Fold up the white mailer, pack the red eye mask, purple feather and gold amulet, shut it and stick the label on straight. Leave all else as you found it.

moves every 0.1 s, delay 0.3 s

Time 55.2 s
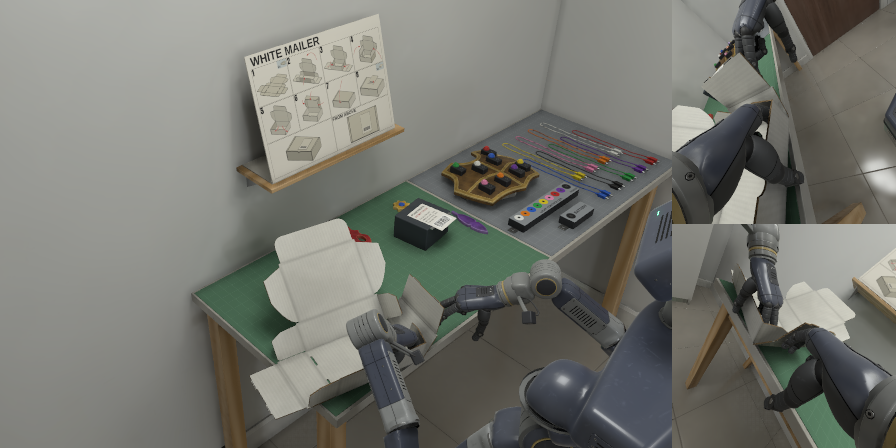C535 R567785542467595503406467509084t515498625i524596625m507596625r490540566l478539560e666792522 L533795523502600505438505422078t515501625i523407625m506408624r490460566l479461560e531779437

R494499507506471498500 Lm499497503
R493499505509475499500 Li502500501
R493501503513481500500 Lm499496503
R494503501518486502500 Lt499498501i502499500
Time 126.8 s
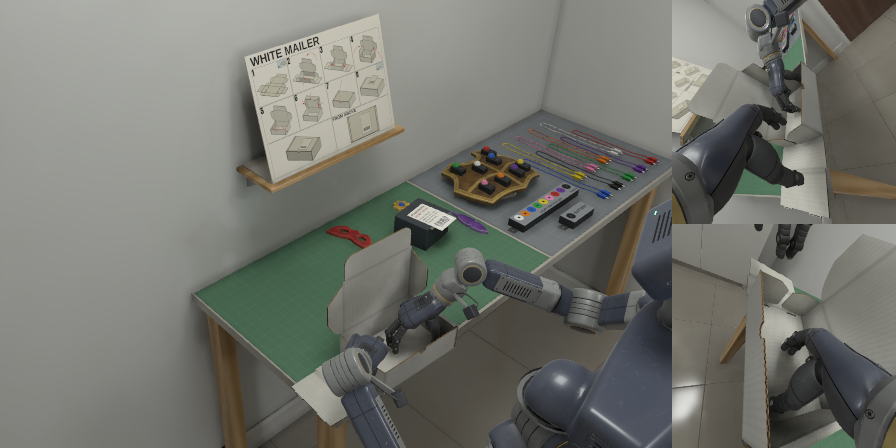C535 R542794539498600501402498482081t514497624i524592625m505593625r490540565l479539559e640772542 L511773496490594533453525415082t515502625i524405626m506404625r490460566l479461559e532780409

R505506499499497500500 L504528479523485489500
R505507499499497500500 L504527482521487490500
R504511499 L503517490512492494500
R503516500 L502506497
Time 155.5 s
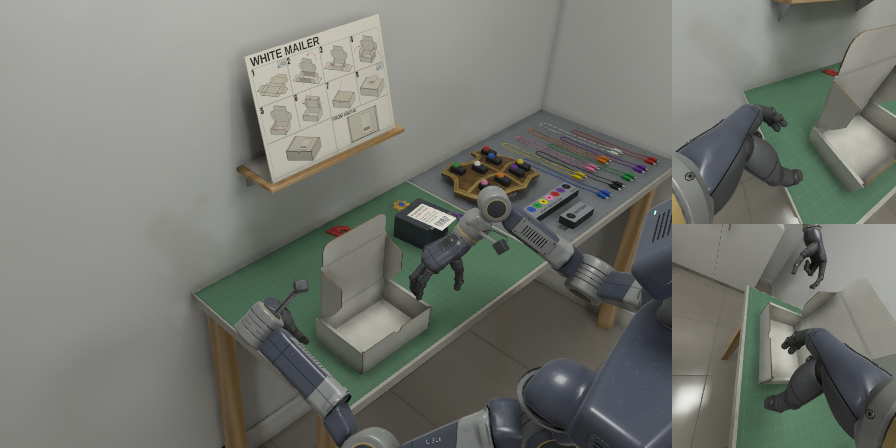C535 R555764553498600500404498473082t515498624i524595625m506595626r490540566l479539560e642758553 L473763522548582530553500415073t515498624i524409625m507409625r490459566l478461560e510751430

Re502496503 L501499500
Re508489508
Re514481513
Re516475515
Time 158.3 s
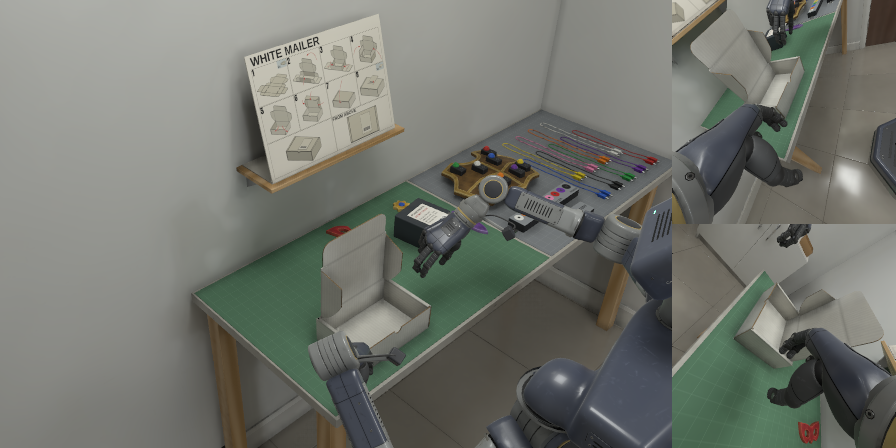C535 R555768581474595519423491437059t515510624i524584626m506584626r490540566l478539560e657737563 L511766480515599498486500401073t515498624i524409625m507409625r490459566l478461560e520763403

R501502513504495503500 L523502478497510505500e509491480
L508501492499504501500
hold
R501500500500500500500
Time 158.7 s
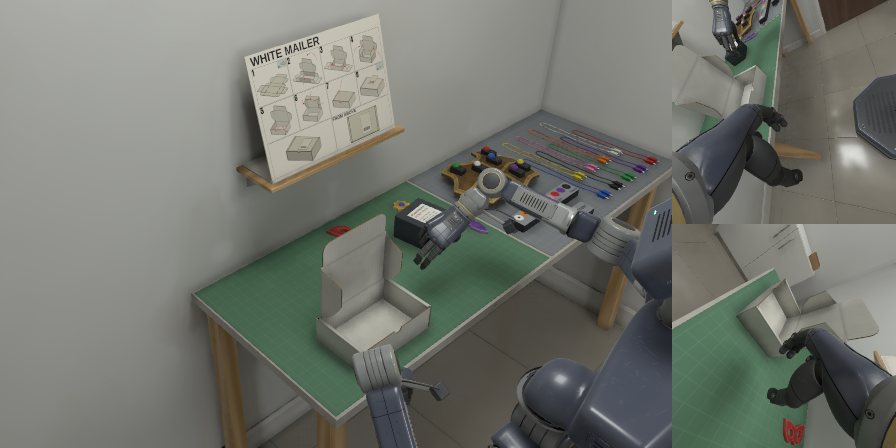C535 R556770591464591523433492426059t515510624i524584626m506584626r490540566l478539560e654738563 L525767465497600492463491408073t515498624i524409625m507409625r490459566l478461560e526758386

hold
hold
R501499499
hold
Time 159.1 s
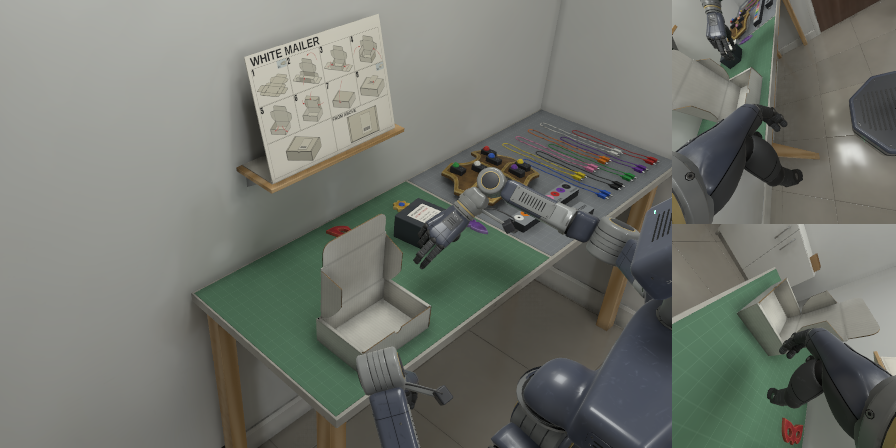C535 R555770591464590523434492426059t515510624i524584626m506584626r490540566l478539560e653738563 L526767464497600492461491408073t515498624i524409625m507409625r490459566l478461560e527758385

hold
R500498499
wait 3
B502499501
B510498502
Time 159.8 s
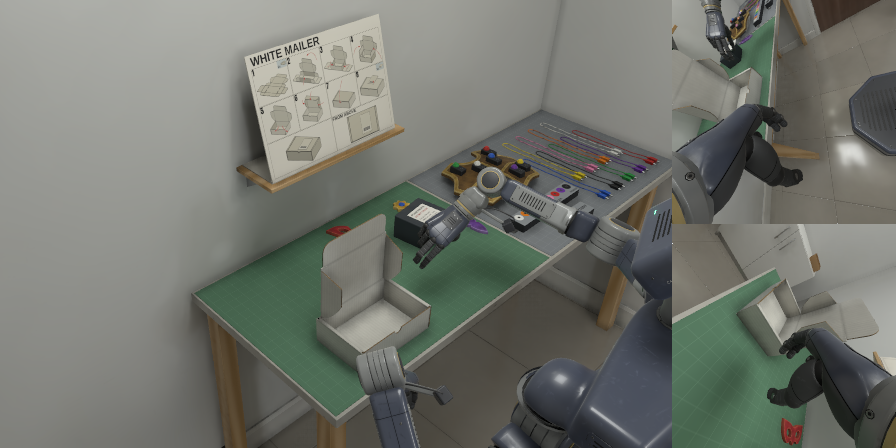C535 R555769591464590523434492426059t515510624i524584626m506584626r490540566l478539560e653738563 L526767464497600492461491408073t515498624i524409625m507409625r490459566l478461560e527758385

B520495503
B530492505
L500500503 B538490507
R501501502 B546489508
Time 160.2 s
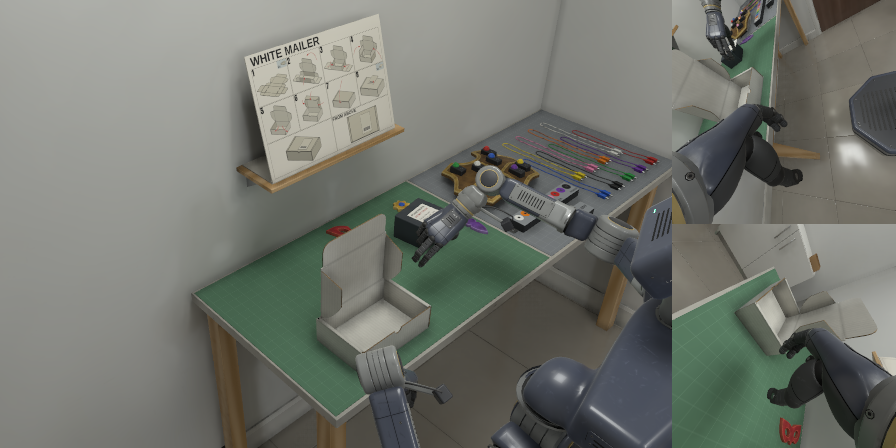C535 R554769592464590523434493425059t515510624i524584626m506584626r490540566l478539560e652738564 L525767466496600492462491408073t515498624i524409625m507409625r490459566l478461560e526758386

B551487509
B554486510
B555486510
B554487510
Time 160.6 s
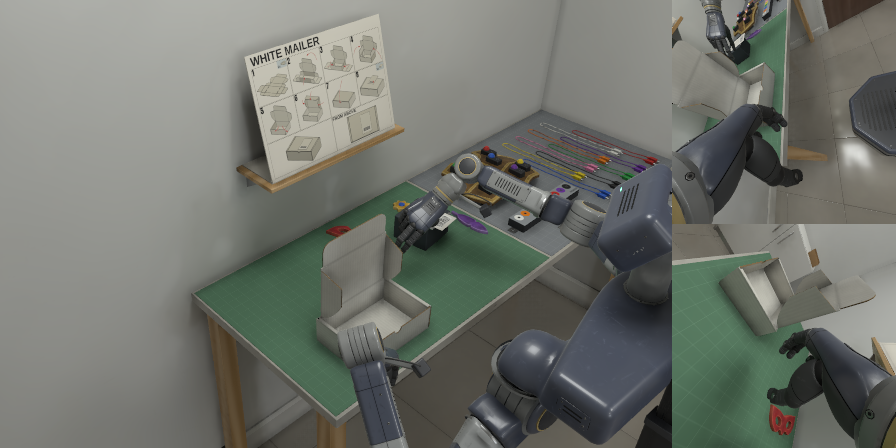C535 R543770608463590522435492424059t515510624i524584626m506584626r490540566l478539560e643738580 L517767481497600492464491407073t515498624i524409625m507409625r490459566l478461560e520758399

B552488510
B548489509
B541490507
B533491506
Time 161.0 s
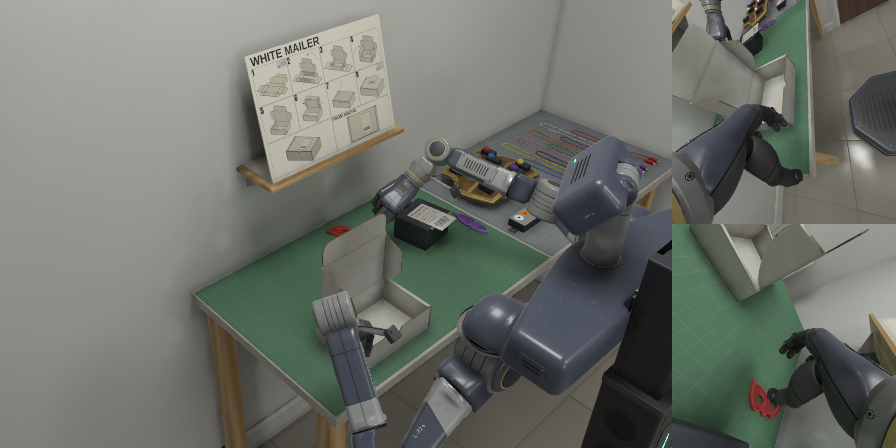C535 R527770629463590521438492422059t515510624i524584626m506584626r490540566l478539560e628738603 L505767501497600491467491406073t515498624i524409625m507409625r490459566l478461560e512757419

B524493505
B514496503
hold
hold
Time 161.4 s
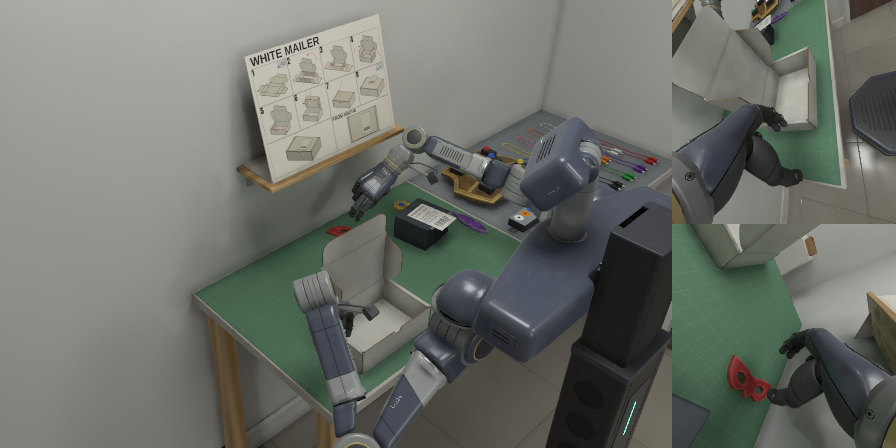C535 R516770643462591520440492421059t515510624i524584626m506584626r490540566l478539560e617738621 L497767514497600491469491405073t515498624i524409625m507409625r490459566l478461560e505758433

hold
hold
hold
hold
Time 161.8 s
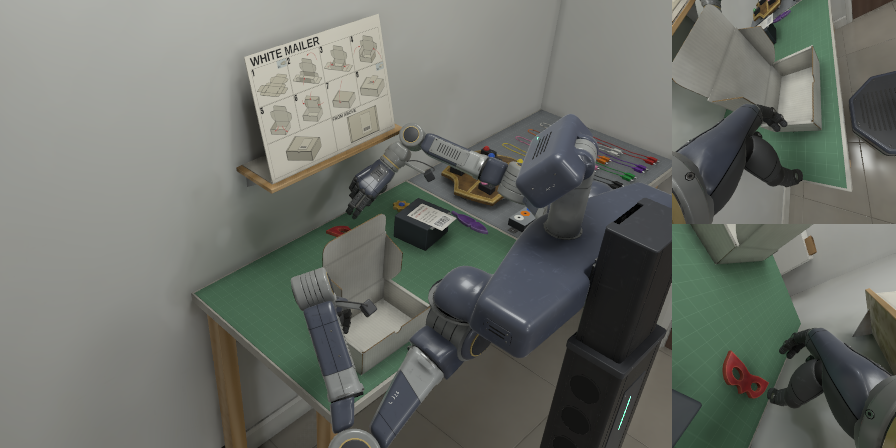C535 R515769644462590520440493420059t515510624i524584626m506584626r490540566l478539560e615738624 L496767515497600492469491405073t515498624i524409625m507409625r490459566l478461560e503758436

hold
hold
R499516503
R496533507
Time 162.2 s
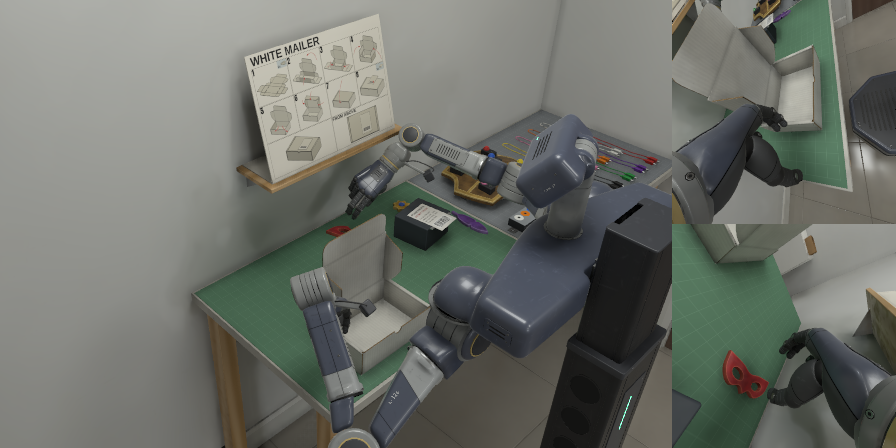C535 R515770644462591520440492420059t515510624i524584626m506584626r490540566l478539560e614738624 L496767516497600492469491405073t515498624i524409625m507409625r490459566l478461560e503758436

R495535508
R495529507
R495525506
R495523506
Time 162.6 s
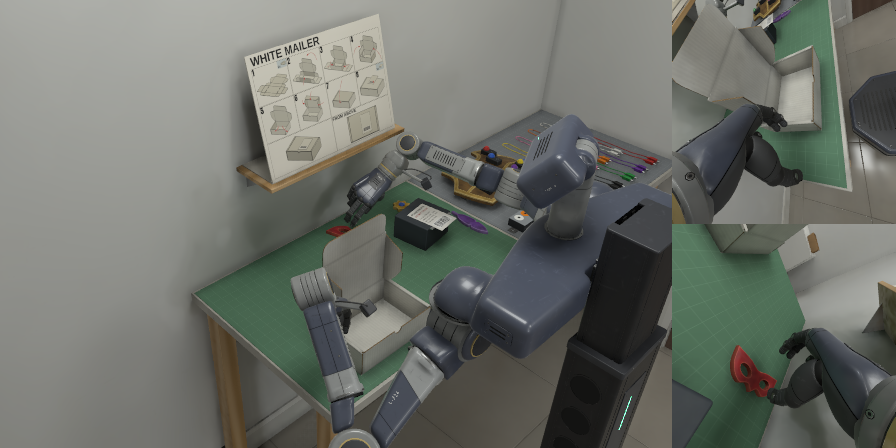C535 R513779646462591520440492420059t515510624i524584626m506584626r490540566l478539560e613741623 L496767515497600492469491405073t515498624i524409625m507409625r490459566l478461560e503758436

R495522506
R496519505
R498511503
hold
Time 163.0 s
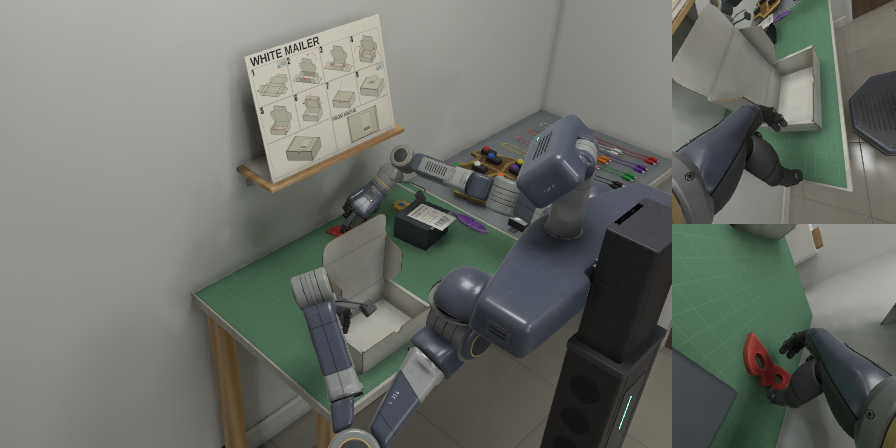C535 R511790649462591520440492420059t515510624i524584626m506584626r490540566l478539560e607745620 L496767515497600492469491405073t515498624i524409625m507409625r490459566l478461560e503758436

hold
hold
Rt501505500i500497500m500495500
Ri500496500
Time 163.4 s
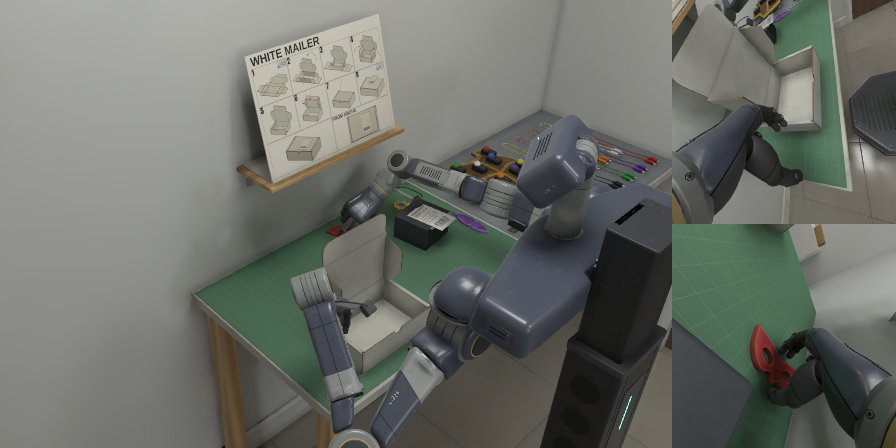C535 R510794650462590520440493420059t514510624i524584626m506584626r490540566l478539560e603746618 L496767515497600492469491405073t515498624i524409625m507409625r490459566l478461560e503758436

Rt501505500i500495500m500495500
Rt501505500i500495500m500494500
R501500499i500495500m500494500
Rt501505500i500494499m500494499
Rt501504500i500494499m500494499
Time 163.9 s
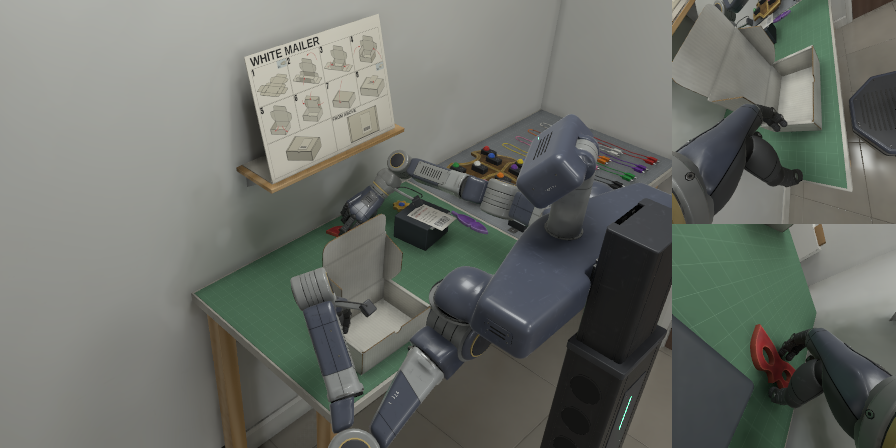C535 R510794651462590520440493420052t514512624i524579626m506579626r490540566l478539560e603746618 L496767515497600492469491405073t515498624i524409625m507409625r490459566l478461560e503758436

Rt501504500i500495500m500495500
Rt501504500i500496500m500496500
Rt501505500i500496500m500496500
Rt501501500i500495500m500495500
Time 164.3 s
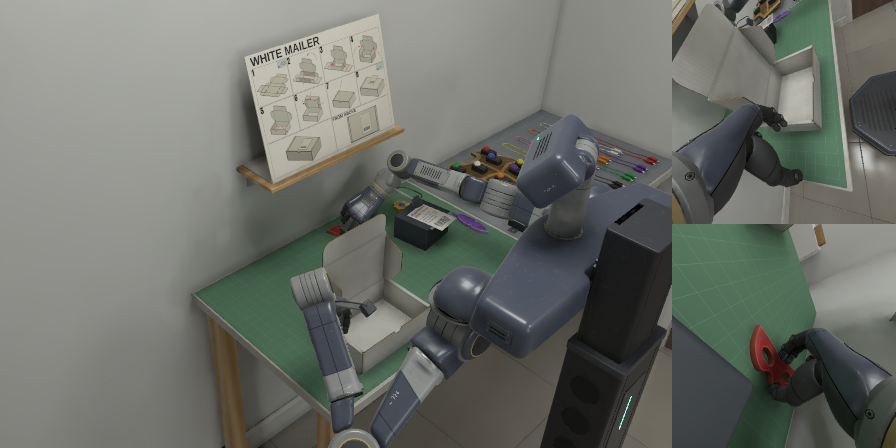C535 R510794651462590520440493420040t514517624i524572625m506571625r490540566l478539560e603746618 L496767515497600492469491405073t515498624i524409625m507409625r490459566l478461560e503758436

Rt501499500i500501500m500495500
Rt501504500i500499500m500499500
Rt501506499m500501499r500500498l500500498
Ri500498500m500499499r500500497
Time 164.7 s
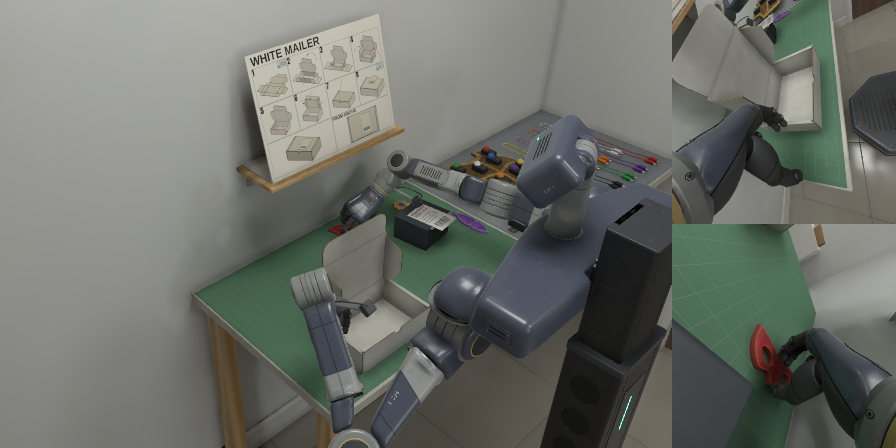C535 R509794650462590520440492420035t514518624i524569626m506567626r490540566l478539560e603746618 L496767515497600492469491405073t515498624i524409625m507409625r490459566l478461560e503758436

Rl501500497
Rt500504500r500501498l501501498
hold
hold
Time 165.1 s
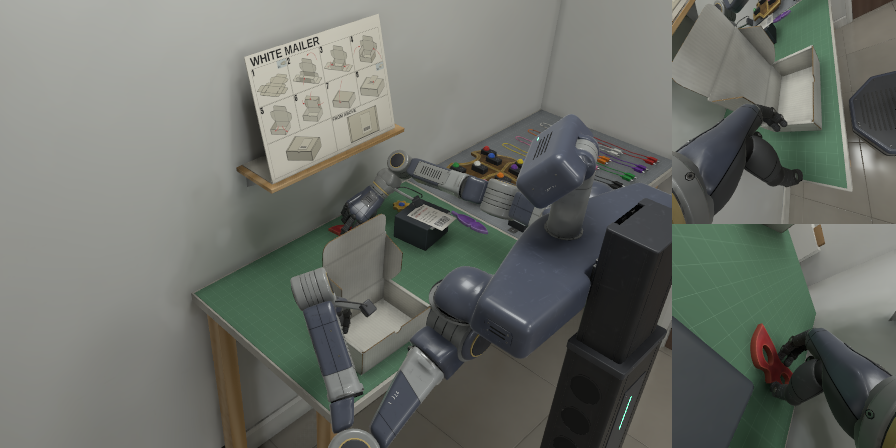C535 R510794650462590520440492420034t515520624i524570626m506567625r490540564l478539558e603746618 L496767515497600492469491405073t515498624i524409625m507409625r490459566l478461560e503758436

hold
hold
hold
hold
R501499500
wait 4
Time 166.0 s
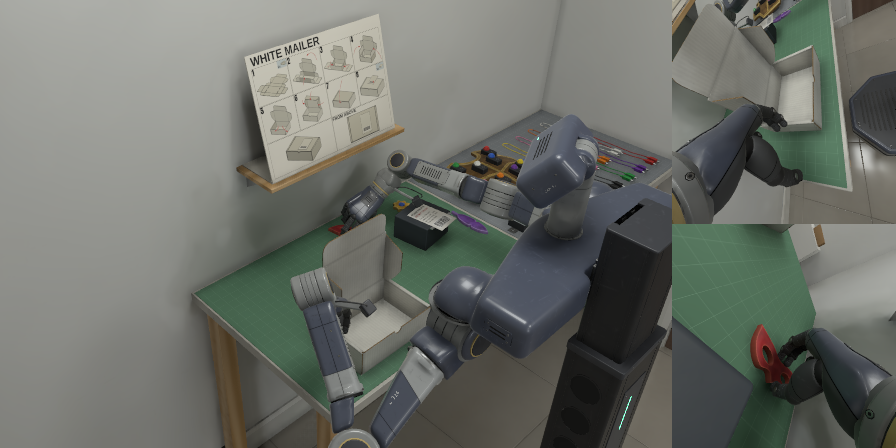C535 R509794650462590520440492420033t515521624i524570626m506567625r490541562l479540556e603746618 L496767515497600492469491405073t515498624i524409625m507409625r490459566l478461560e503758436

hold
R502496499
R502491499e505494502
R504482496
R507474493
R509469491
R509465492
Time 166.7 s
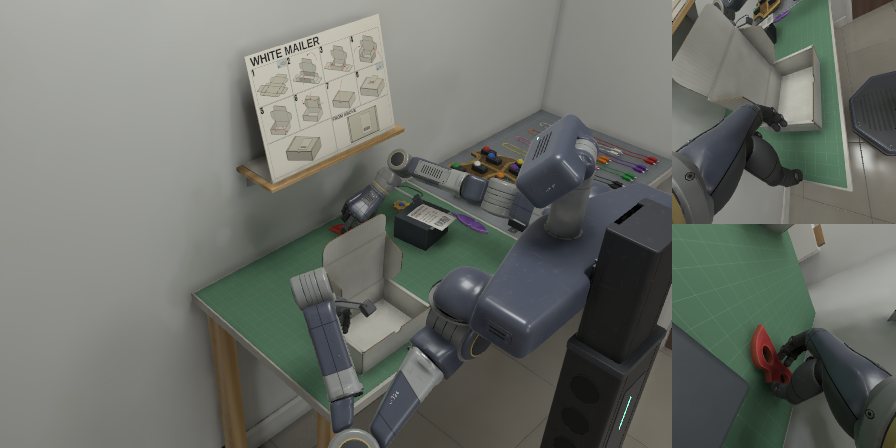C535 R510793650462590520440493420033t515521624i524570626m506566625r490541562l479540556e604745619 L496767515497600492469491405073t515498624i524409625m507409625r490459566l478461560e503758436

R506460494
R504459496e503480505
R502474498
Ri499496499m500498500r500500499
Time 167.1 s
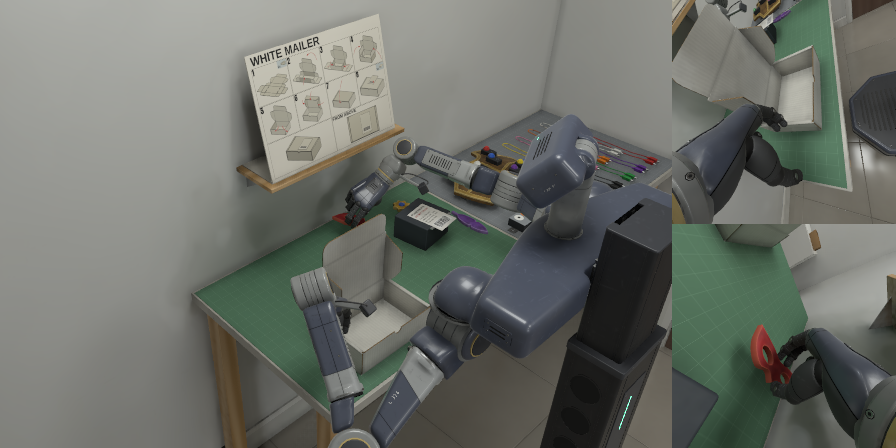C535 R513780647462590520440493420032t515521624i524570626m506566625r490541562l479540556e611742622 L496767515497600492469491405073t515498624i524409625m507409625r490459566l478461560e503758436

hold
R501500500
R502500498500501500500
R507499484500505500500
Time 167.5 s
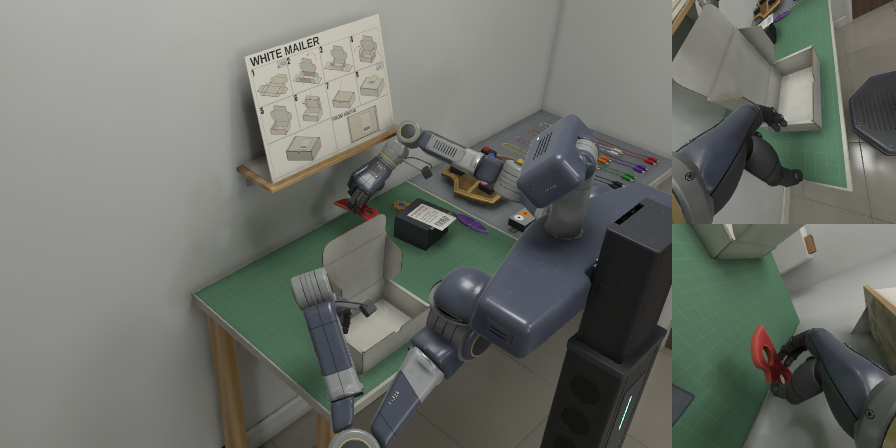C535 R513768646462590520440493420032t515521624i524569626m506566625r490541562l479540556e612736623 L496767515497600492469491405073t515498624i524409625m507409625r490459566l478461560e503757436

R513498468501510500500
R517497459501512500500e537507505
R519497453500514499500e535500504
R522498449499514498500e531495503 L501500499
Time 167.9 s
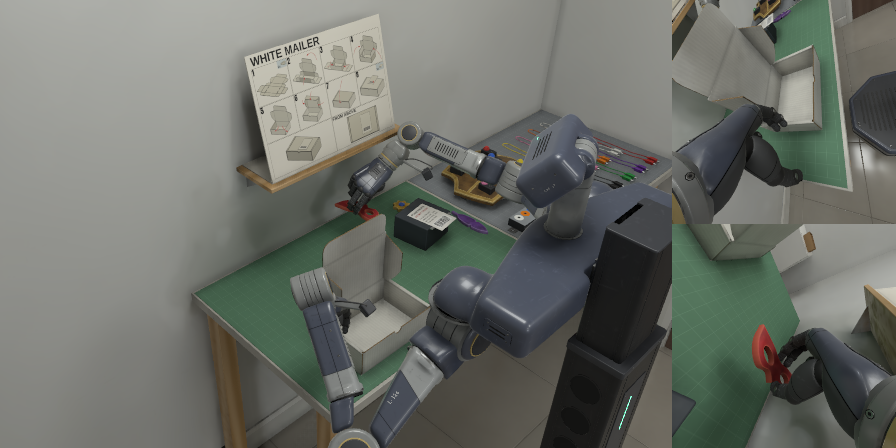C535 R514769644463591521437493422032t515521624i524569625m506566625r490541562l479540556e615738624 L496767516498600491469491405073t515498624i524409625m507409625r490459566l478461560e503757436

R526499450498513498500e528491502 L501500499
R531499453498511496500
R535500457497509494500 L502499499
R538501460496508494500
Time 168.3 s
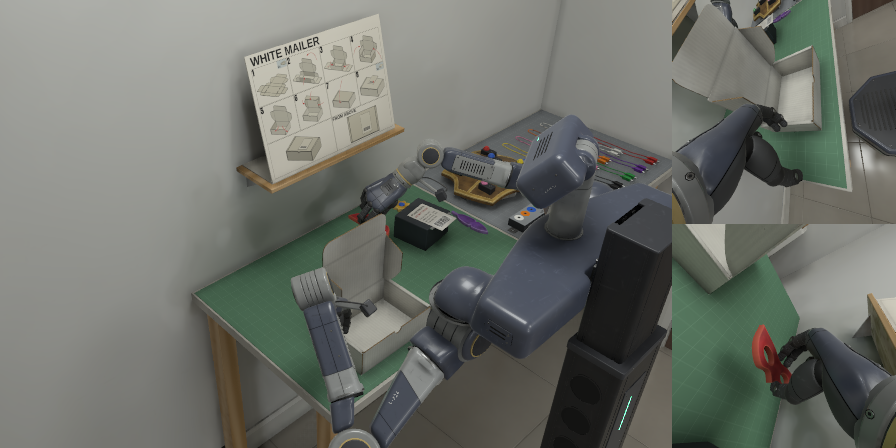C535 R522768624470591529423495437032t515521624i524569625m506566625r490541562l479540556e631738626 L496767515497600492469491405073t515498624i524409625m507409625r490459566l478461560e503758436

R539501461496507493500e519489500
R539502461497507492500
R536502459498508492500 L501499499
R530502456498508493500
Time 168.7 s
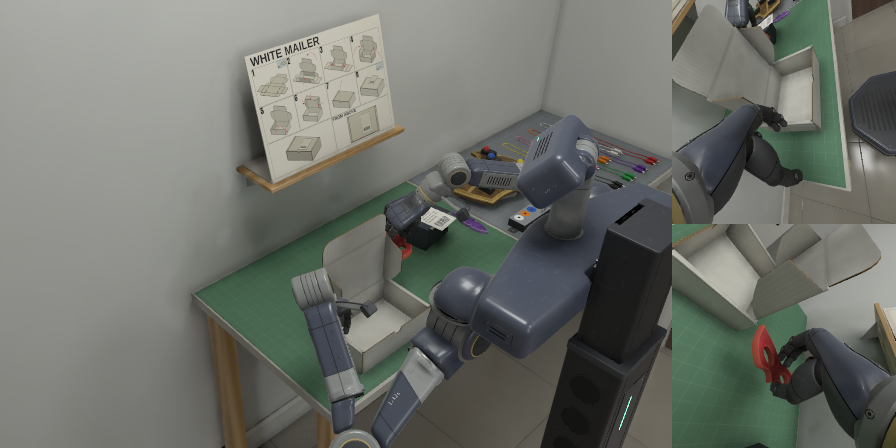C535 R537768605481594530414498449032t515521624i524568625m506565625r490541562l479540556e641735626 L496767515497600492469491405073t515498624i524409625m507409625r490459566l478461560e503758436

R523503453498508493500e475482503 L502500499500499500500
R513503452499509493500
R499503453501511494500
R485504456502512495500
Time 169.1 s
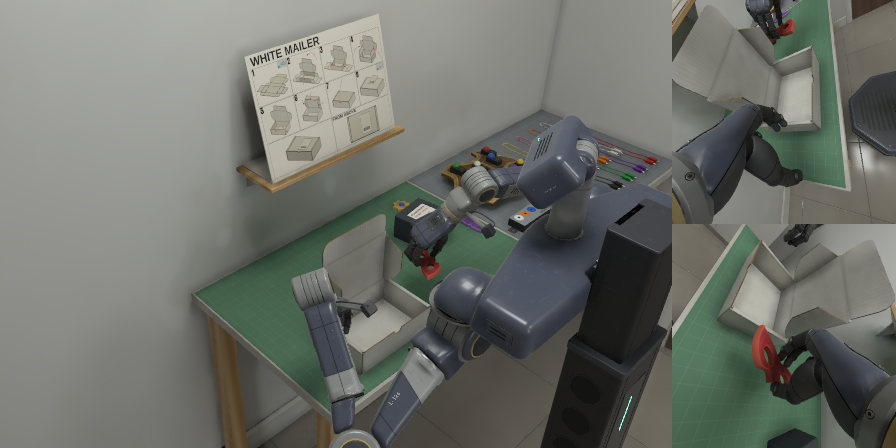C535 R553769586494596528409506460031t515521624i524568625m506565625r490541562l479540556e643729626 L496767515497600492469491405073t515498624i524409625m507409625r490459566l478461560e503758436

R472503459503514496500 L501499499
R466503463503516498500e419485468
R466502469504517501500e433486462
R467502476505519503500 L502499499
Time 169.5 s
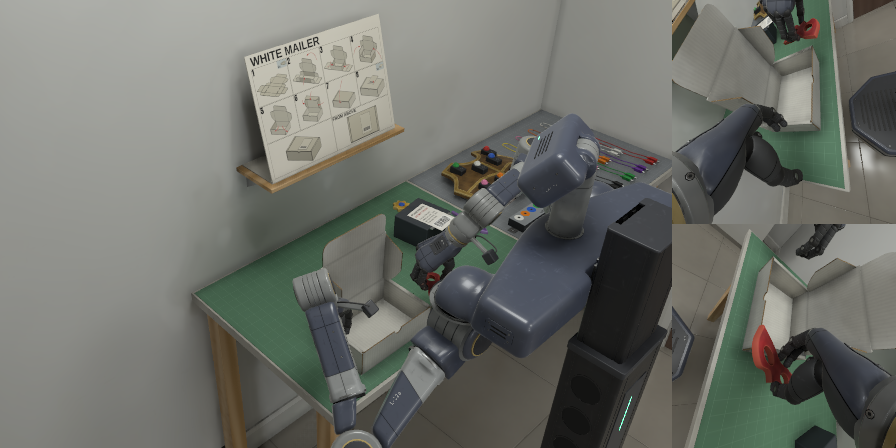C535 R553771566507595529405515474031t515521624i524568625m506565625r490541562l479540556e615720625 L497767515498600491470491405073t515498624i524409625m507409625r490459566l478461560e504758436

R466502482507523506500t499504500i500498500
R465503487509526508500
R465503490510527509500e462497452
R472503493508523509500e473494459 L502500500
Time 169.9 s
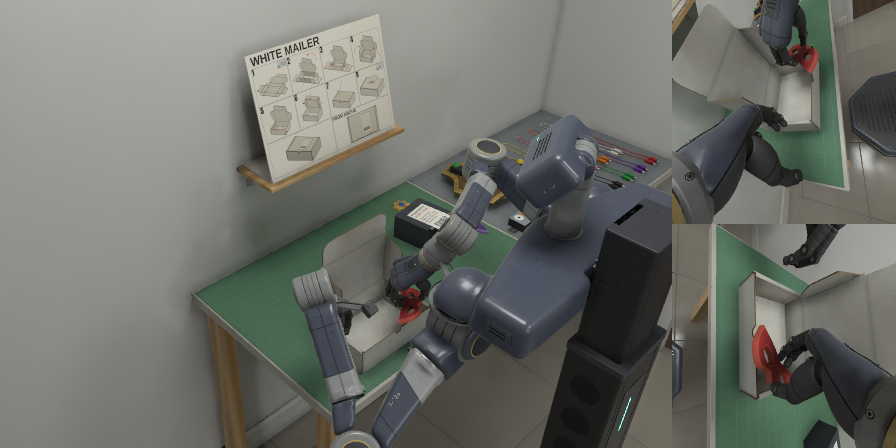C535 R538772553516593532401516502031t515521624i524568625m506565625r490541562l479540556e584715610 L497767514498600491470491405073t515498624i524409625m507409625r490459566l478461560e504758436

R487501497504513506500e487495477
Re497499494 L502499500
R502499501t501505499i500496499m500497499
hold
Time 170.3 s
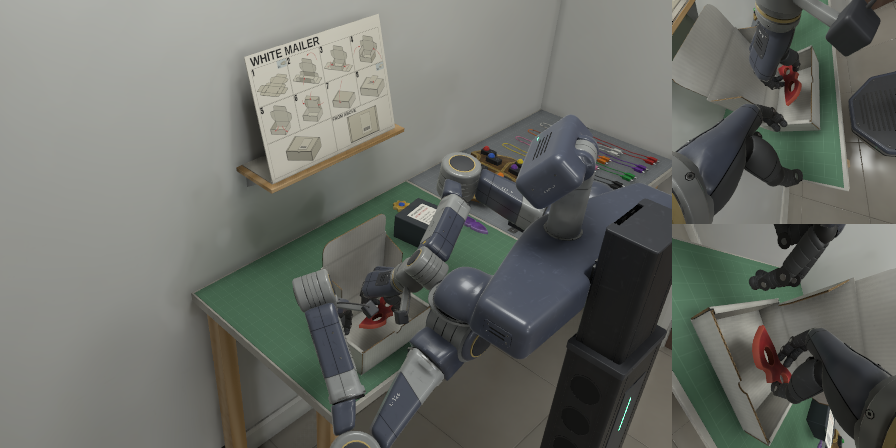C535 R522774549519591538409502541031t513521625i524569626m506565625r490541562l479540556e567713590 L497767514498600492470491405073t515498624i524409625m507409625r490459566l478461560e504758436

R500504500
R498516503
R497526505
R497527506
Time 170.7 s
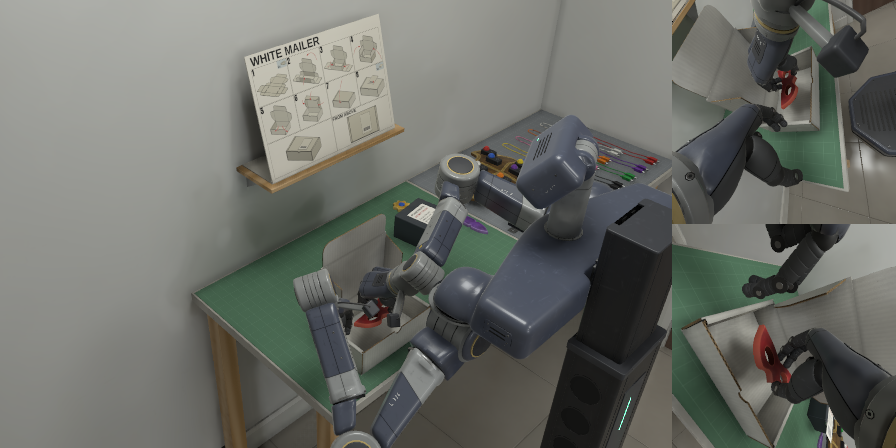C535 R522774549518591538410500544029t513522625i524568625m506564625r490541562l479540556e567713589 L497767514498600491470491405073t515498624i524409625m507409625r490459566l478461560e504758436

R498523504e499510500
R500520502
R501519500
R501517500
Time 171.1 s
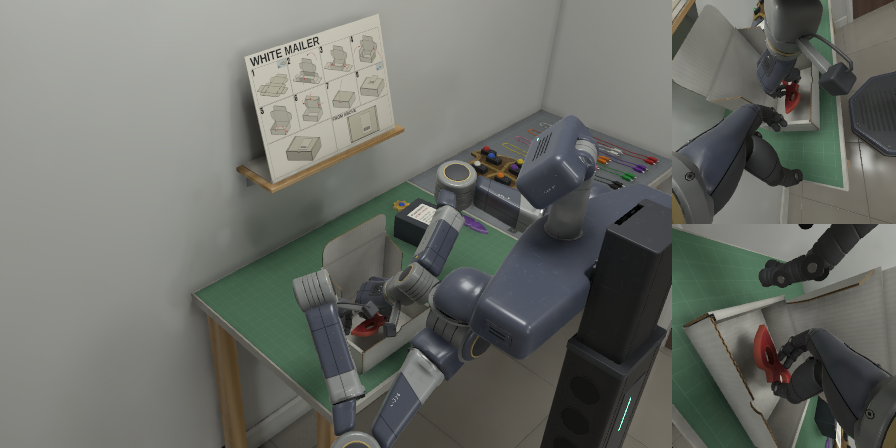C535 R520783551519591538410500544029t513522624i524568625m506563624r490541562l479540556e566718590 L497767514498600492470491405073t515498624i524409625m507409625r490459566l478461560e504758435

R501513500
R501506500t502505499
R502502500
Rt502502500
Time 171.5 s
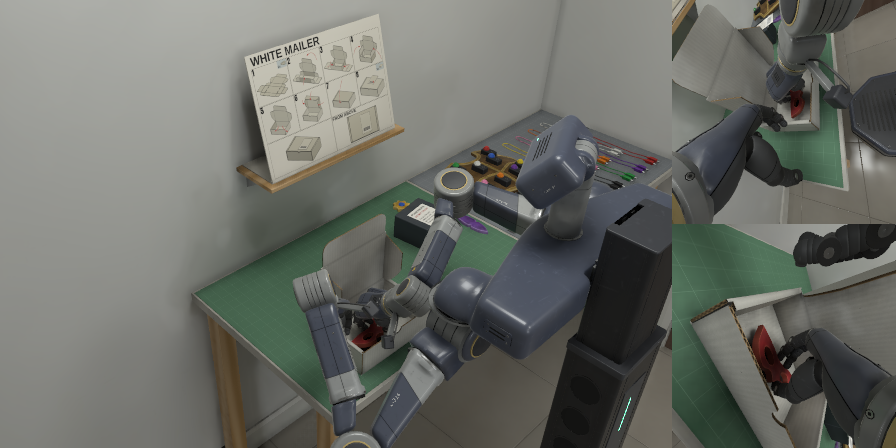C535 R520792551519591538410500544028t514523624i524568625m506563624r490541562l479540556e566723589 L497767514498600492470491405073t515498624i524409625m507409625r490459566l478461560e504758435

hold
Ri500499500m500501501
Rt502497500i500503500m500506501r500500501l500500501
Rt502492500i500509500m500513501r500499503l500499502
Rt502490501i500511501m500515501l500499503
Rt502490501i500510500m500511500
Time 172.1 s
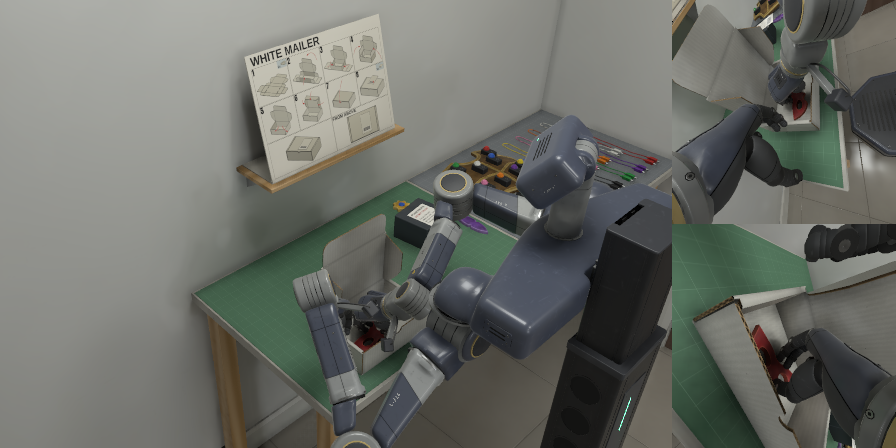C535 R520793551518591538410500544024t513526624i524566625m506562624r490541562l479540556e566724589 L497767514498600492470491405073t515498624i524409625m507409625r490459566l478461560e504758436

Ri500509501m500505500r500500502
Rt500498500i500508500l500500501
Ri501507500
Rt500501500
